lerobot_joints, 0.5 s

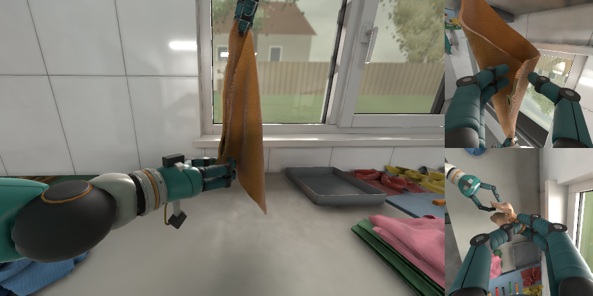R joints 106 42 -45 78 88 -101 59, 537 -39 1232, 30 27 -92, 95 0 31, 0, tips 0 -3 141, 12 5 144, -12 7 145. L joints 56 50 -74 117 -39 -41 10, 511 5 961, 78 -62 -5, 62 78 1, 29, tips 0 23 144, 12 -23 146, -12 -23 146. Torso joints 478. Base. Head 0 15. Camera 201 0 1080, 97 0 -26, 0 -100 0
{"right_j1.pos": 106.5, "right_j2.pos": 41.6, "right_j3.pos": -45.3, "right_j4.pos": 77.9, "right_j5.pos": 88.4, "right_j6.pos": -101.1, "right_j7.pos": 58.7, "right_grip.pos": 0, "right_thumb_x.pos": 0.0, "right_thumb_y.pos": -3.3, "right_thumb_z.pos": 141.3, "right_index_x.pos": 11.5, "right_index_y.pos": 4.7, "right_index_z.pos": 143.7, "right_middle_x.pos": -11.5, "right_middle_y.pos": 6.6, "right_middle_z.pos": 144.7, "left_j1.pos": 55.7, "left_j2.pos": 50.3, "left_j3.pos": -73.6, "left_j4.pos": 117.1, "left_j5.pos": -39.0, "left_j6.pos": -41.0, "left_j7.pos": 10.4, "left_grip.pos": 23, "left_thumb_x.pos": 0.0, "left_thumb_y.pos": 22.6, "left_thumb_z.pos": 144.4, "left_index_x.pos": 11.5, "left_index_y.pos": -23.1, "left_index_z.pos": 145.8, "left_middle_x.pos": -11.5, "left_middle_y.pos": -23.0, "left_middle_z.pos": 145.9, "t1.pos": 477.8, "forward.pos": 0.0, "left.pos": 0.0, "turn_left.pos": 0.0, "pan.pos": 0.0, "tilt.pos": 15.0}

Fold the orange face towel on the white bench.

{"right_j1.pos": 106.5, "right_j2.pos": 41.6, "right_j3.pos": -45.3, "right_j4.pos": 77.9, "right_j5.pos": 88.4, "right_j6.pos": -101.1, "right_j7.pos": 58.8, "right_grip.pos": 0, "right_thumb_x.pos": 0.0, "right_thumb_y.pos": 12.5, "right_thumb_z.pos": 131.6, "right_index_x.pos": 11.5, "right_index_y.pos": -7.5, "right_index_z.pos": 137.8, "right_middle_x.pos": -11.5, "right_middle_y.pos": -8.2, "right_middle_z.pos": 137.4, "left_j1.pos": 55.6, "left_j2.pos": 50.3, "left_j3.pos": -73.6, "left_j4.pos": 117.1, "left_j5.pos": -39.0, "left_j6.pos": -41.0, "left_j7.pos": 10.4, "left_grip.pos": 11, "left_thumb_x.pos": 0.0, "left_thumb_y.pos": 11.4, "left_thumb_z.pos": 142.6, "left_index_x.pos": 11.5, "left_index_y.pos": -14.5, "left_index_z.pos": 144.2, "left_middle_x.pos": -11.5, "left_middle_y.pos": -14.1, "left_middle_z.pos": 144.3, "t1.pos": 477.8, "forward.pos": -0.1, "left.pos": 0.2, "turn_left.pos": 0.0, "pan.pos": 0.1, "tilt.pos": 15.0}
